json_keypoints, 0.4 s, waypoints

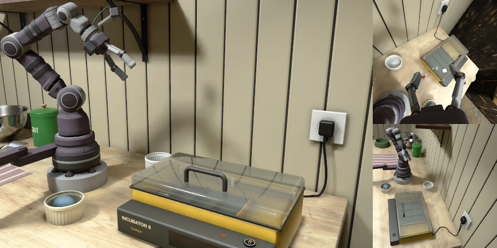R 197 9 339, 63 32 -70, 75 -47 46, 65. Camera 740 -609 405, -50 83 -24, 86 52 0
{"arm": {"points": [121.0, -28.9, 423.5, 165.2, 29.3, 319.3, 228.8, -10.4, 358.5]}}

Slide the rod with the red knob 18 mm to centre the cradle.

{"arm": {"points": [186.6, -22.1, 371.6, 219.6, -18.8, 253.1, 264.6, -1.5, 278.7]}}
